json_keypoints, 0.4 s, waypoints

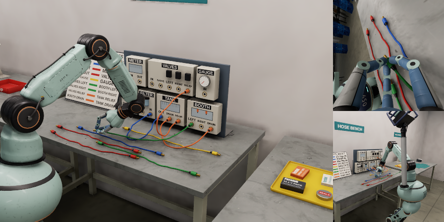R 414 48 49, -22 75 -62, 17 -59 -79, 9, tips 0 -12 147, 13 3 145, -12 2 145. Base. Camera -787 -1092 748, 79 50 -35, 53 -85 1
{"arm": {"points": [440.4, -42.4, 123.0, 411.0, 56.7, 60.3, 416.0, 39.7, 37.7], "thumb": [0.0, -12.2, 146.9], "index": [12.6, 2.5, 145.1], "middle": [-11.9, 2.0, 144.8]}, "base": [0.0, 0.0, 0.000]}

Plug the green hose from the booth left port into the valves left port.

{"arm": {"points": [450.0, -92.2, 195.4, 466.3, 0.5, 120.2, 463.9, -13.1, 105.7], "thumb": [0.0, -11.9, 146.9], "index": [-4.2, 0.0, 136.3], "middle": [4.7, 0.4, 136.9]}}
